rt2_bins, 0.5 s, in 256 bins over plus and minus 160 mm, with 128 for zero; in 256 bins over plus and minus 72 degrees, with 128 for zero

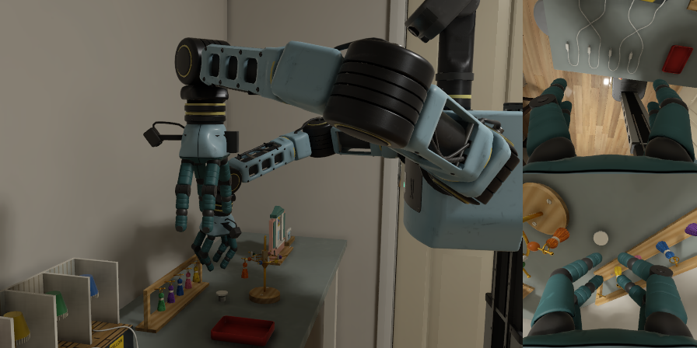R 556 -240 904, 15 -15 -98, 72 70 0, 20, tips 19 -18 131, 19 18 131, -19 18 131, -19 -18 131. L 453 255 1131, 0 0 -100, 0 -100 0, 112, tips 19 66 131, 19 -66 131, -19 -66 131, -19 66 131. Base. Camera 267 1004 1290, 14 -98 -13, -99 -14 1

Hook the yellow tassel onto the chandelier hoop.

0 150 111 105 128 128 179 210 128 128 128 128 128 128 128 128 128 128 128 128 128 127 128 128 128 128 0 128 128 128 128 128 128 128 128 128 128 128 128 128 128 128
